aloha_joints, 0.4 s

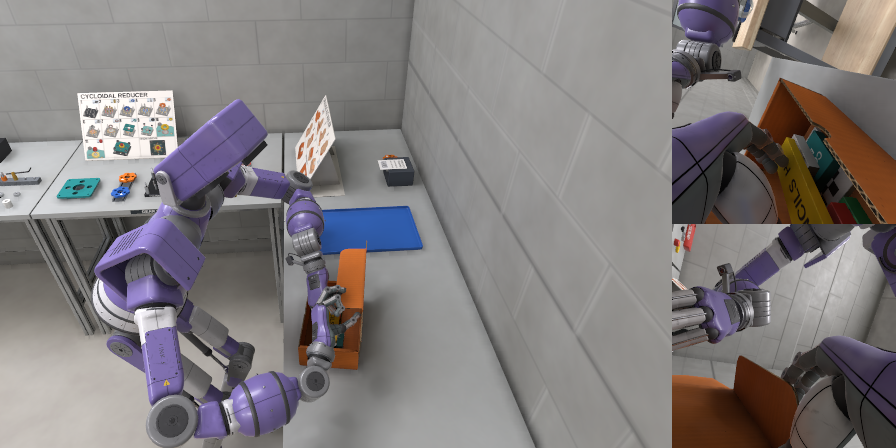R joints 57 59 -47 102 -3 51 5, 487 -102 227, 68 74 -4, -62 60 50, 56, tips 15 11 125, 25 83 125, 6 80 125, -10 40 66. L joints 79 42 -77 125 41 -48 -16, 435 -12 71, 50 -6 -86, 3 100 -6, 70, tips 13 -5 124, 22 -89 126, 7 -90 125, -10 -41 65. Torso joints 418. Base. Camera 535 -869 1093, -8 78 -62, 99 10 0
[1.387, 0.736, -1.343, 2.179, 0.714, -0.846, -0.284, 0.73, 0.013, -0.005, 0.124, 0.022, -0.089, 0.126, 0.007, -0.090, 0.125, -0.010, -0.041, 0.065, 0.998, 1.028, -0.812, 1.786, -0.053, 0.887, 0.089, 0.58, 0.015, 0.011, 0.125, 0.025, 0.083, 0.125, 0.006, 0.080, 0.125, -0.010, 0.040, 0.066, 0.418, 0.000, 0.000, 0.000]

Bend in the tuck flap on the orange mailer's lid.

[1.386, 0.731, -1.350, 2.171, 0.712, -0.853, -0.286, 0.74, 0.015, -0.005, 0.124, 0.024, -0.090, 0.126, 0.007, -0.091, 0.125, -0.010, -0.041, 0.065, 1.179, 1.096, -0.952, 1.658, 0.096, 0.988, 0.790, 0.37, 0.015, 0.013, 0.124, 0.023, 0.080, 0.125, 0.006, 0.081, 0.125, -0.010, 0.040, 0.066, 0.417, 0.000, 0.000, 0.000]
